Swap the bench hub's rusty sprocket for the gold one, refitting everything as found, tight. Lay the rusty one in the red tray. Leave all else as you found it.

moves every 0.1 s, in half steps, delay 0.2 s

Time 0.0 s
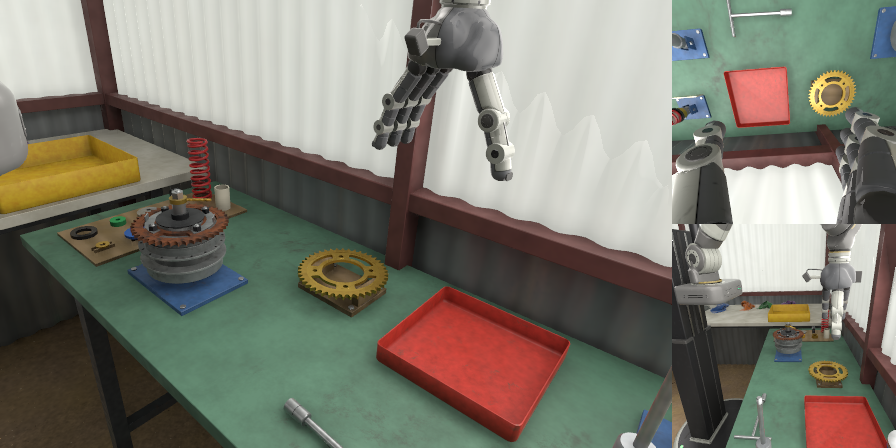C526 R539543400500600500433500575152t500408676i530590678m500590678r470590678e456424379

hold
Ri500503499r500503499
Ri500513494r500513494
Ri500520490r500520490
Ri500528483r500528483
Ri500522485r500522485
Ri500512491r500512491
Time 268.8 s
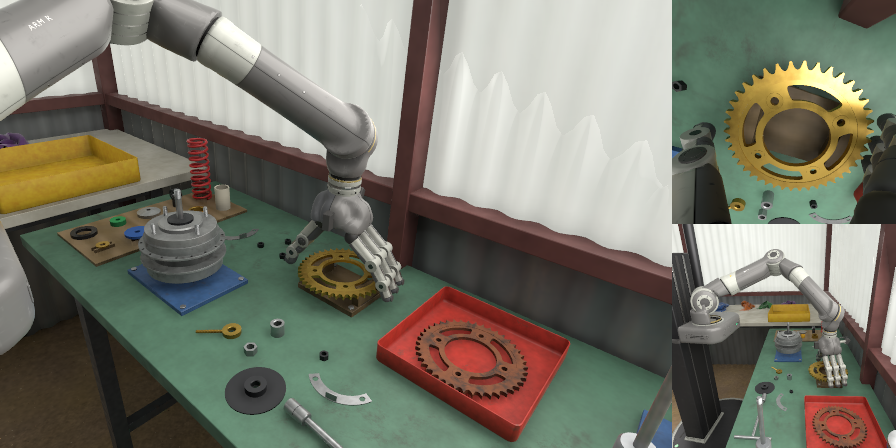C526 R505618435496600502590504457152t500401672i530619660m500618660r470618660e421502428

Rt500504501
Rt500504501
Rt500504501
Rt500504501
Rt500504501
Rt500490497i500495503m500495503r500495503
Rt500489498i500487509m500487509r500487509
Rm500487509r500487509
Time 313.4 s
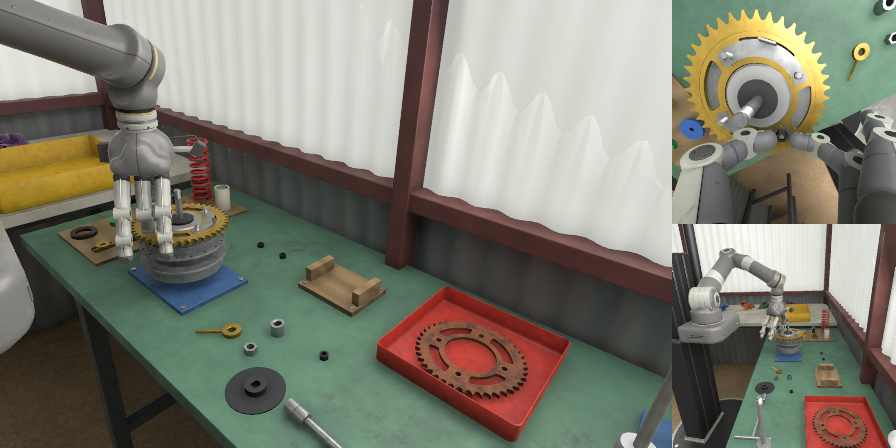C526 R421592428500600500537500407014t500479658i530607670m500517661r470606671e330493406

R499498502500394500500i500506495r500508493
R500498500500394500500t500500499e547436463
R500500500500392500500i500500499
R501500503500400500500i500503497
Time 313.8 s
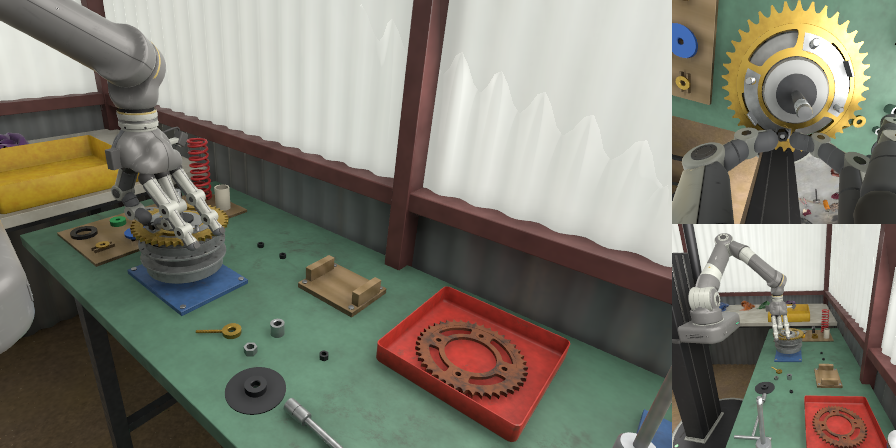C526 R421592428500600499594500465013t500481658i530624658m500517661r470622660e340476399

R501498503500440500500i500503497r500501499
R500498500501482498500i500503497
R498500499501498498500
Ri500506494
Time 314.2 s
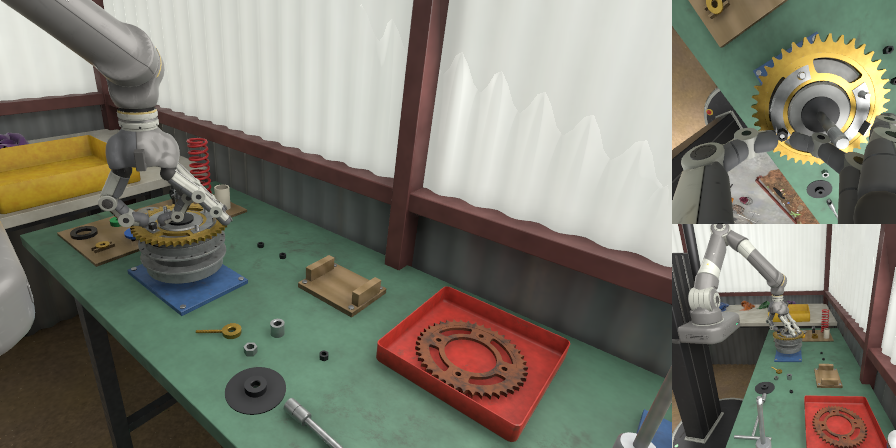C526 R422592428500600500595500532013t500481658i530619662m500517661r470624657e351464392

Rt500504500m500495499
Rt500505500
R500500500499504502500m500495499
R500500500500508500500t500499500m500495500
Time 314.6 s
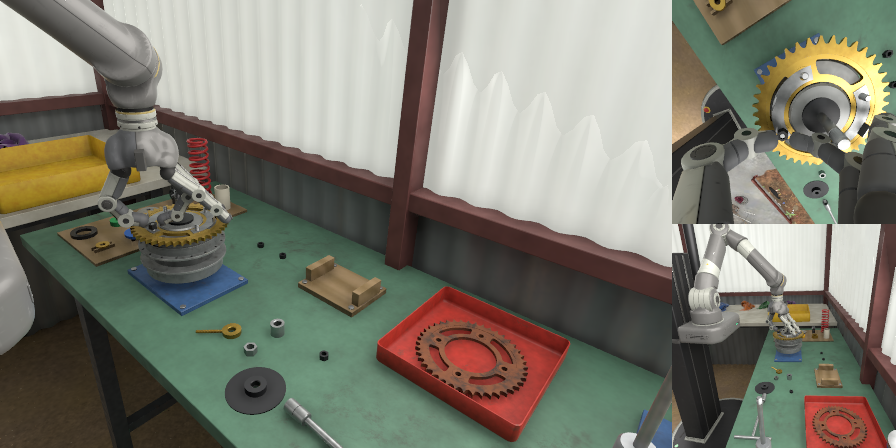C526 R421592428501600500594499533012t500481658i530618662m500516660r470624657e350464391

R502500501500520500500t500502498i500505496m500495497r500498502
R501502498500556500500t500506496i500501499m500491494r500495504e463536526
R501502498500592500500t500509495i500496503m500487492r500493506
R499500497500606500500i500493506r500492506
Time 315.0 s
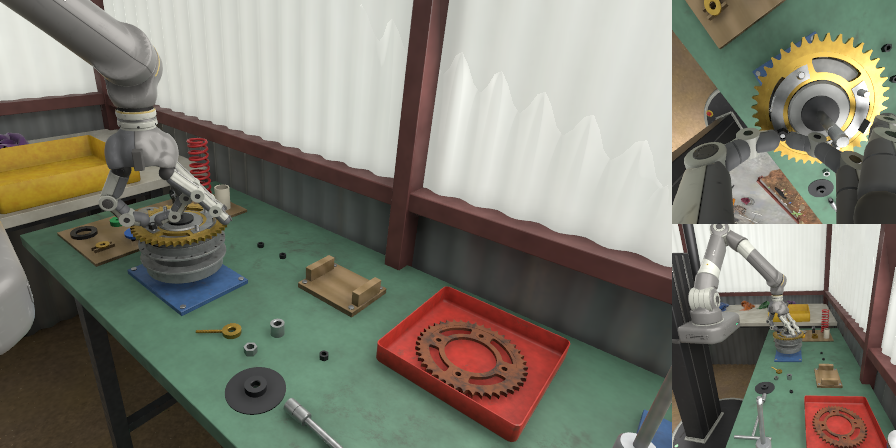C526 R421592428500600500597500525007t500482658i530619662m500512660r470624657e349465392

R499500497500608500500t500510495i500494505m500486492r500492506
R499502497500608500500i500496503r500492506
R499502497500608500500i500496503r500492505
R499502497500608500500r500492505e458584533
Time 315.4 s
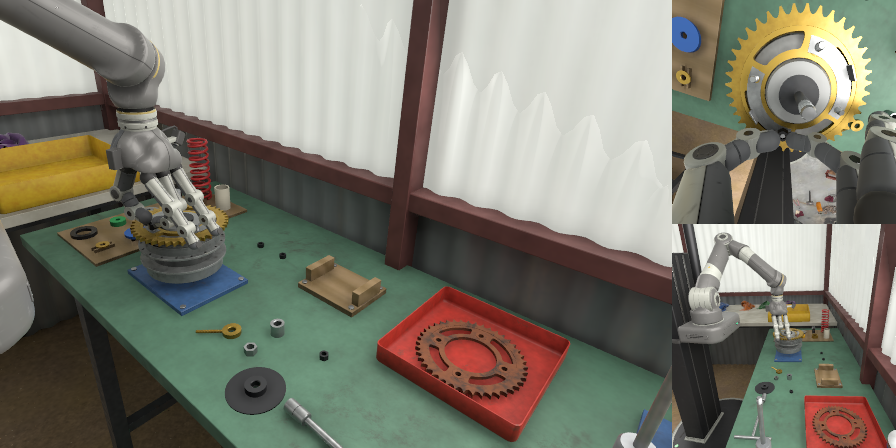C526 R421592428500600500587500451006t500483658i530613667m500513660r470615664e337479400

R499502497498608499500i500498501r500492505
R499502497498608499500r500492505
R499502497500600500500r500492504
R501502498500560500500i500497502r500491504
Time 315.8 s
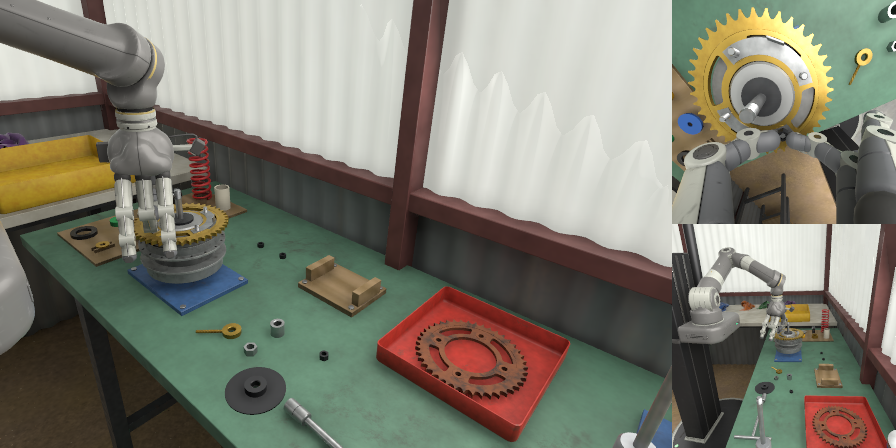C526 R421592428500600500532500405006t500483658i530609670m500513660r470607669e328497407

R501502498500520500500i500496503
hold
Ri500499500
Rt500507496i500502498m500489494
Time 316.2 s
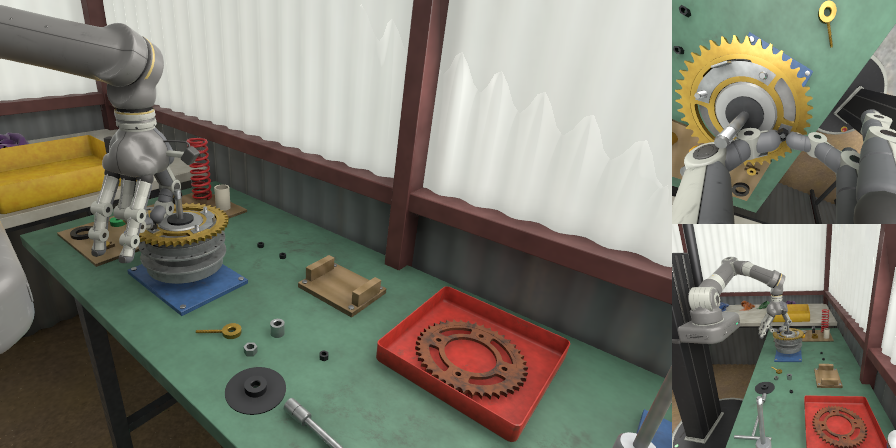C526 R421592428500600500474500404006t500483658i530606671m500513660r470596675e325507410

Rt500502499i500502499m500496498
R501502498499496502500t500499500i500504498m500501500r500501500
R501502498499490502500t500498500m500502500
R501500498500478500500t500496500m500504500
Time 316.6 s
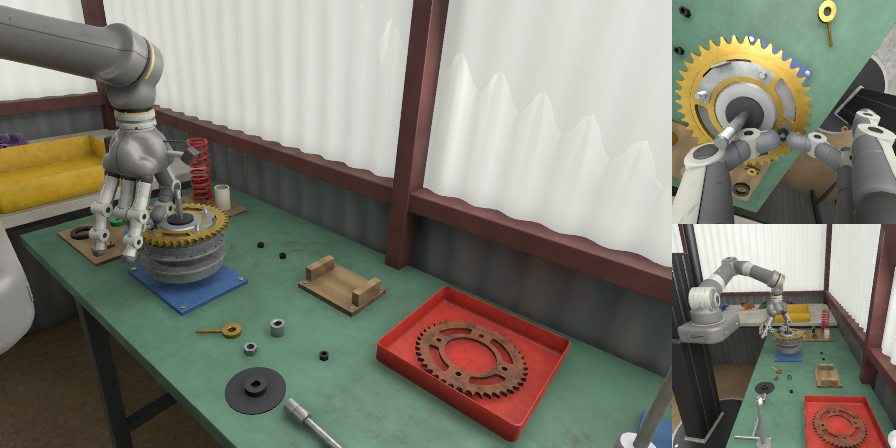C526 R421592428500600500474500404006t500483658i530601674m500513660r470595676e325507410

R501500498500444500500t500497500
R500500500500408500500t500499500i500505497m500503500r500506497
R502500501500394500500i500509493r500516491
R502498501500392500500i500512491r500517490
